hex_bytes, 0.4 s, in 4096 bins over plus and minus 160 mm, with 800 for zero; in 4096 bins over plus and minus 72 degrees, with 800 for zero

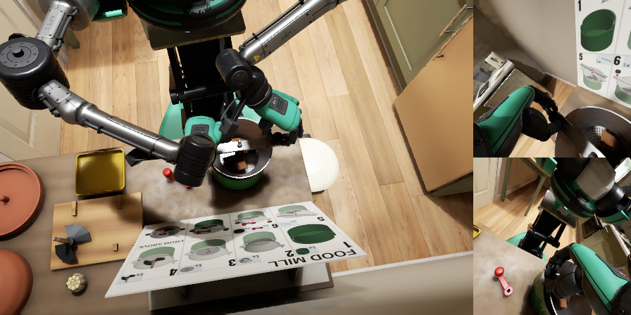R -82 660 274, 0 100 -1, -1 1 100, 16, tips 13 31 124, 24 62 125, 6 63 125, -10 43 56, -22 42 51. L 94 659 302, 1 100 0, -96 1 27, 17, tips 15 -31 124, 23 -63 125, 6 -64 125, -10 -43 56, -22 -42 51. Base. Camera 800, 0 93 36, 100 0 0

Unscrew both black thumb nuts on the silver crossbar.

8027F97FE7FC7FE823CA37DC71384581F8868218028948328008008008008008007FF80880280B804828C717F78F984781179481A80378282A800800800800800800800800800
